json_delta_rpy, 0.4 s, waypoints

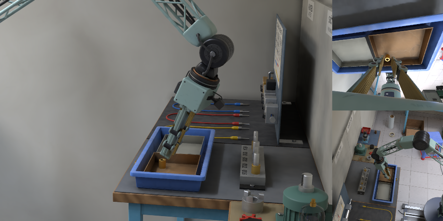R 798 -95 74, -39 11 -91, -28 -96 0, 29. Camera 974 -1686 609, -11 96 -25, 99 12 1

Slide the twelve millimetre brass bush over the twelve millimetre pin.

{"arm": {"position": {"x": -15.1, "y": 4.1, "z": -35.3}, "rotation": {"roll": 0.1, "pitch": 0.1, "yaw": 0.1}}}
